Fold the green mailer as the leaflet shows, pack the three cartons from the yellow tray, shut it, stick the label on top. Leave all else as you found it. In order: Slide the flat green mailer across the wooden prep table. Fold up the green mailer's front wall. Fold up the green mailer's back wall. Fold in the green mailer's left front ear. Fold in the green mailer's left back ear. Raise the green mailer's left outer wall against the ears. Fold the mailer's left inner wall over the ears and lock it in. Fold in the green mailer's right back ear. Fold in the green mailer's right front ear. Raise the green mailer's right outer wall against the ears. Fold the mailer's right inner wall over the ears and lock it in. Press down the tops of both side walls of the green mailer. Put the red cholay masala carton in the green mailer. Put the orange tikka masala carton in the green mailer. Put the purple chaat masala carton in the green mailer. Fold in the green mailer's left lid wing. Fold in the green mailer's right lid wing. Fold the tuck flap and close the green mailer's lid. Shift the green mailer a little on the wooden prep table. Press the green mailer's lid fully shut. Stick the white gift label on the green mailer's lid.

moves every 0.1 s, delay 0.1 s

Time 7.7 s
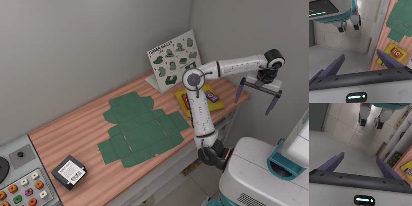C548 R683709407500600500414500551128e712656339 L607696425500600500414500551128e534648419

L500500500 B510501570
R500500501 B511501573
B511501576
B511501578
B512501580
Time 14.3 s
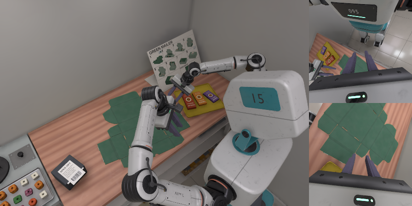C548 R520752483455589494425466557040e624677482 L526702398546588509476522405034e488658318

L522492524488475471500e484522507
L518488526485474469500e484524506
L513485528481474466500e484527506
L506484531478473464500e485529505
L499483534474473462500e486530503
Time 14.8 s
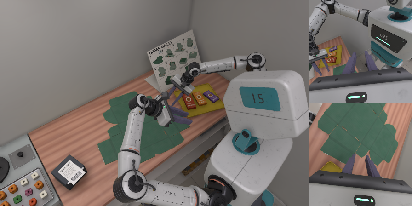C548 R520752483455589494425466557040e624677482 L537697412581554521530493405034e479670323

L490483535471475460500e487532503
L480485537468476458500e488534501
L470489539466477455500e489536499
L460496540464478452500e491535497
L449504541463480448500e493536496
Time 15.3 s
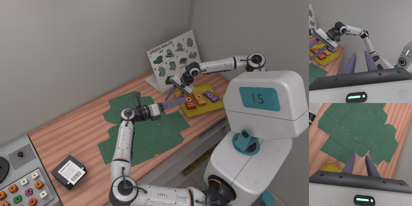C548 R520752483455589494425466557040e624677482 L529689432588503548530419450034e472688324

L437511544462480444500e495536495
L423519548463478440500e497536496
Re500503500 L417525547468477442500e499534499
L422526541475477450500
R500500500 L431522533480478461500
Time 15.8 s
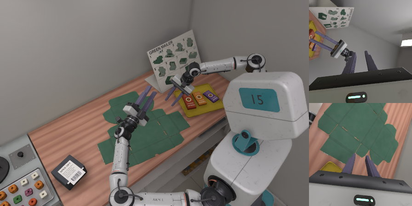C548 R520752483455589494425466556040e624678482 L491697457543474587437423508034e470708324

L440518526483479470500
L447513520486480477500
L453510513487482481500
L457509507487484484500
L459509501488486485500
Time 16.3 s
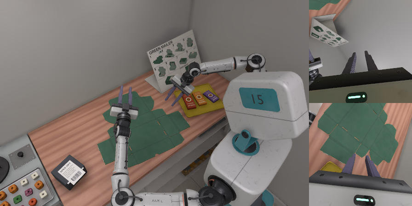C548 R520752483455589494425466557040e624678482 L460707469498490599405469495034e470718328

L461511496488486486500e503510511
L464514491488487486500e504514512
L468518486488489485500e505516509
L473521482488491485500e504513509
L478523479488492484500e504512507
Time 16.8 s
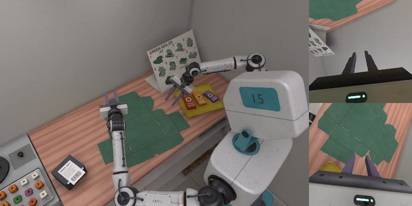C548 R520752483455589494425466557040e624677482 L438715466473520594404497473034e472725333

L484525478489493484500e504512507
L489526477489495484500e504510506
L493526476490497484500e504510506
L497525476491498485500e504511505
L501524477491498485500e504509505
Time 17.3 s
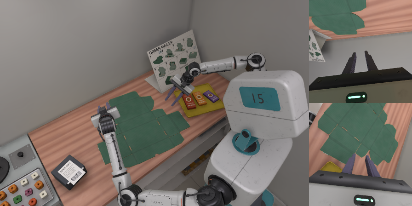C548 R520752483455589494425466557040e624677482 L429728453474548584410519461034e475731336

L503522478491499486500e504507505
L505521480493500487500e504508504
L507519481494500488500e504509503
L507516483494501490500e503506502
L507513485495501491500e502504502
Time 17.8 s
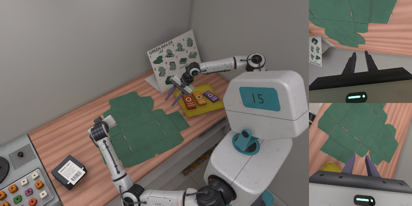C548 R520752483455589494425466557040e624678482 L432741441488564576418537456034e477737338

L507511487496501492500e502504502
L506509490497501494500e502503502
L504507492498501495500e501502501
L503504495498501497500e501501501
L501502498
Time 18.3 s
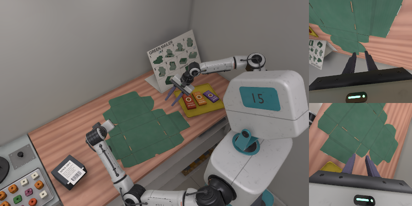C548 R520752483455589494425466557040e624677482 L435746434499570571423545455034e478739339

L500500499
hold
hold
R496508502 L499509504
R491517505 L497519510
R486528509 L494533516500500499500
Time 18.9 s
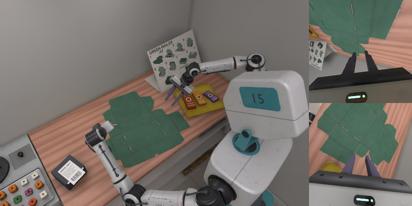C548 R519753483455589494425466556040e623678482 L435748434500571571423545455034e478739339

R482535511 L493542519
R486534509 L495540516
R492527505 L496532510
R497521501500501501500 L499524504
R498517498 L501519500
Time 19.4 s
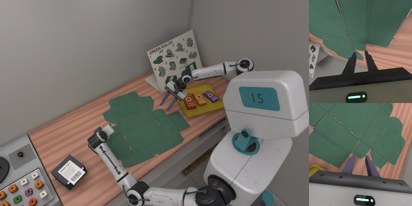C548 R512770488455589493425466556040e614687484 L432768442501571571423546455034e482744344

R499510494 L505512498
R499504491e496495498 L509505495
R498502488500499500500 L509502491
R497502486500498499500 L506502486500498500500
R496502484500497499500 L503502479500497500500
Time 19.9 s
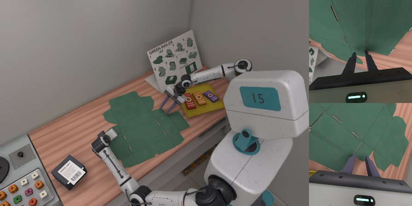C548 R511774485454589494425465557040e612687483 L435773441500570571423545455034e484749340

R495502482499496500500 L503502473499496499500
R494503481499495500500 L502502470499495499500
R494503481500495500500 L502503469499495499500
R494503480500495500500 L503503468499495499500
R493503479500495500500 L503503468499495499500
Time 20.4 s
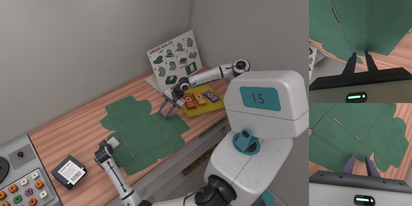C548 R509774476455589490421466551039e609687482 L437773427493570571427545449033e486755326

R493503479499495500500 L503504468499495499500
R493504479499494500500 L503504468499496499500
R494504480500494500500 L503504468498496498500
R494504481500495500500 L503505470498495498500
R495504485499497500500 L502505477499496499500
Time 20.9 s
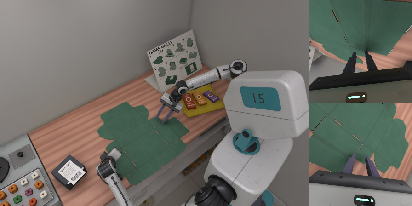C548 R505774466456589486416465542039e605687481 L439772409487570570432545442033e490758310

R497504490499498500500 L502504485499498499500
R498504494 L501504492
hold
hold
hold
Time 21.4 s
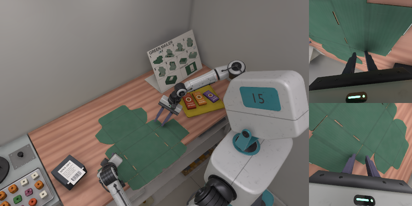C548 R504774461457589484415466539039e603687480 L440772402484570570434545440033e493759303

R500499499 L499499500
R500495500 L499494499
R500486502e503493499 L501486496501499498500
R502478502e506487498 L507480491503499497500
R507474497 L523485479507498494500
R512472491 L539493468511497491500
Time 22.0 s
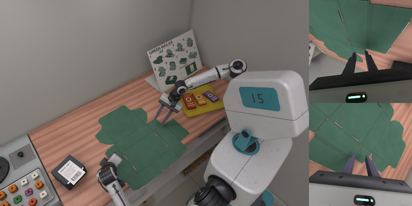C548 R504768461457589484415466539040e604684480 L441767400486569571436548440034e492757302

R514471487 L547497461513496489500e552523461
R515474486 L548498460514496489500e563526469
R512481490 L548498460514497488500e569524475
R507489494 L548498459514497488500e574519482
R503495497 L548498459513496488500e578513489
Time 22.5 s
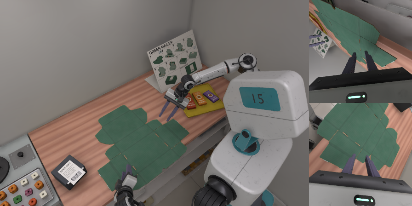C548 R511754456457589484415465539040e612675479 L466764380492552585452572451034e521769284

L547499461513496488500
L541502467514497488500
L534506473515497488500
L525511481516496487500
L517516489516496486500
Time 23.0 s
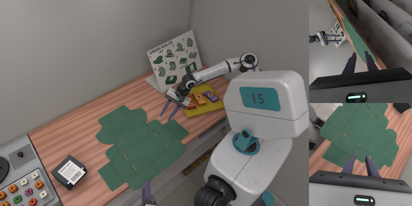C548 R512753455457589484415466539040e613675479 L489765361494529595473592470034e563772283

L510520497516496486500
L507521501515496487500
L504516501512497490500
L502511501507498494500e506500505
L501506501503499497500e503498499
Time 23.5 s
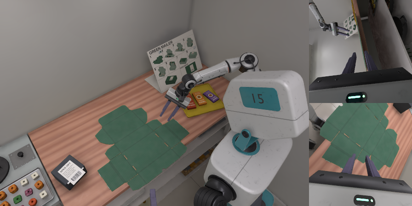C548 R512753455457589484415466539040e613675479 L495774358490502599497600498034e577773294

L500502500
hold
hold
L500500504
L499501508
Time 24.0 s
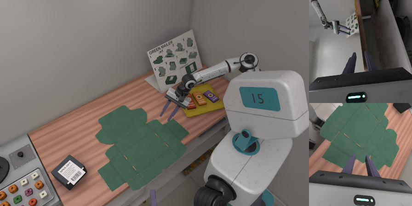C548 R512753455457589484415466539040e613674479 L495776359489500599500600500034e578772294

L498502515
L497502521500501500500
L496502523e494503501
L497503523e494501495
L498502522e495502499
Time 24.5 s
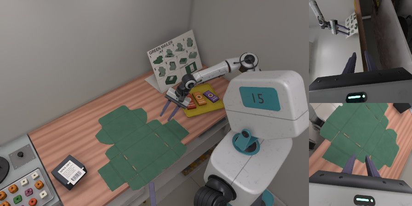C548 R512753455457589484415466539040e613674479 L494777369490500599500600500034e576774296

L498500521
L498500521
L498500520
L498500515
L499500510
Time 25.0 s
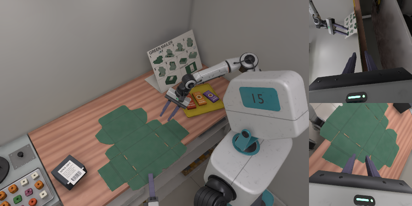C548 R512753455457589484415466539040e613675479 L493777380490500599500600500034e573776298

hold
L500500501
hold
L500500500500500500466
hold
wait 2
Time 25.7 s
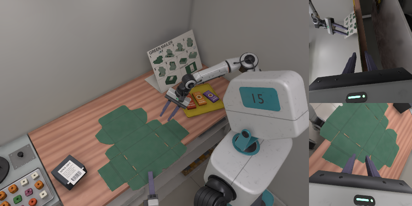C548 R512753455457589484415466539040e613675479 L492777382490500599500600500030e573777300

hold
hold
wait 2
L500499500497500498500
L500497500494500495500
L500495500489500491500
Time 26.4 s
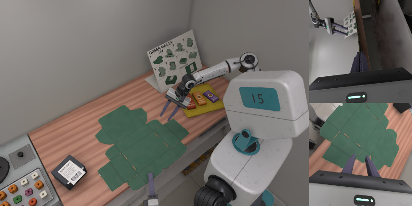C548 R512753455457589484415466539040e613675479 L492777382490502599501600498002e573777299

L500494501485500488500
L499494501484500487500
L498494501484501487500e466500481
L498494502483501486500e456501485
L499494503482501486500
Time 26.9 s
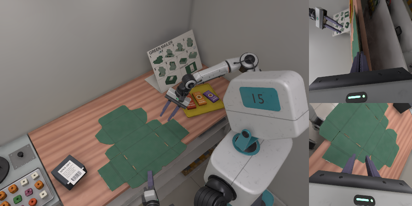C548 R512753455457589484415466539040e613675479 L492773383493528596522594474002e563775288

L499495504483501486500
L498496504483501486500
L498496504483500485500
L499496503483499485500
L499496503483498485500
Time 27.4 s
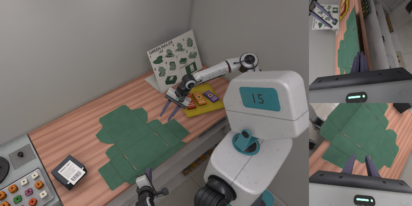C548 R512753455457589484415466539040e613675479 L491770384503555584542575449002e531773285

L500496504484498485500
L500496504484498486500e452482519
L500497504484497486500e457481521
L500498504484497485500e458473515
L499498504484497485500e460467510
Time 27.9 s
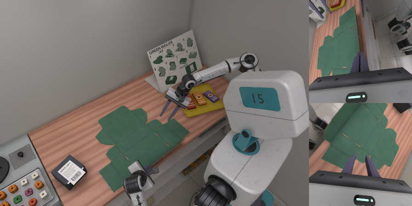C548 R512753455457589484415466539040e613674479 L490768387520577561561539431002e502763292

L499499504485497485500e466467512
L499499504485497485500e472472515
L500500505485497485500e477476519
R500500501 L500501505485497485500e481480521
R500497504498502498500 L499502504485497484500e484483521
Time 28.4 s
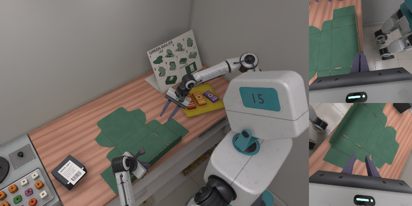C548 R512753455457589484415466539040e613674479 L490767389540583538570499428002e484746301

R501492508495504495500 L499503504486497484500e487485522
R501486513491507492500 L499503505486497484500e489486522
R501482518487509489500 L500504505486497484500e491487522
R501482518485510488500 L500505504486497485500e493489522
R501485515485511489500 L499505504487497485500e494490523
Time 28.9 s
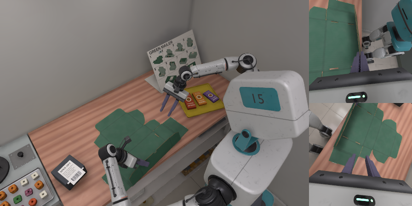C548 R513747461466591476416482551040e610676479 L489768391563576517567459438002e476737314

R501490511486511491500 L499506503487498484500e495490525
R500495508485512491500 L499506503487498485500e496491528
R500501505484513492500 L497505503490500489500e499493525
R499505501485512493500 L496503501495502493500e499493520
R499506500485512494500 L495501499500504499500e499493510
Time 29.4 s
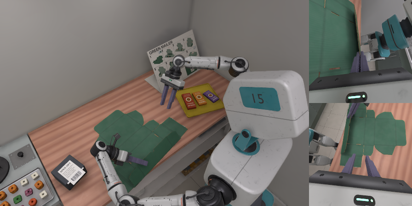C548 R513743466475586456430515569040e603682479 L487770392581558502552428454002e474731328

R499506499484513494500 L494500498504507504500e499492503
R500507500484513494500 L494498497509509508500e496486494
R499507500484513494500 L492497496513510512500e494481484
R499506500484513494500 L492497495515510512500e495482479
R498506500484513494500 L492497495516510511500e497488478
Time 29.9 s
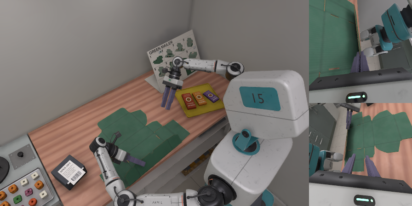C548 R513746466472573438451545575040e601690481 L484769391574567499553440440002e472724327

R498506500484513494500 L492498495516510510500
R498506500484512494500 L492498494516510509500
R498506502484513494500 L493497494518508508500
R497506501484513494500 L494497494519506507500
R497505501484512494500 L496496493519504506500
